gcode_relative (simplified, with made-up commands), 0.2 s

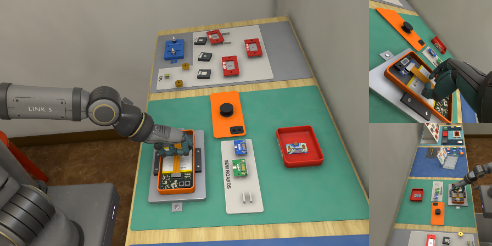R 381 146 30, 5 0 -100, 100 -1 5, 4, tips 15 27 91, 15 50 92, 6 36 62. Camera 493 -332 611, -12 70 -70, 99 3 -14

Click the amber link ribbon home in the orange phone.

G91 G1 X0.0 Y0.0 Z0.0 A0.0 B0.0 C0.0 S0.2
M100 (thumb) 0.1 1.2 0.1
M100 (index) 1.3 -2.8 0.1
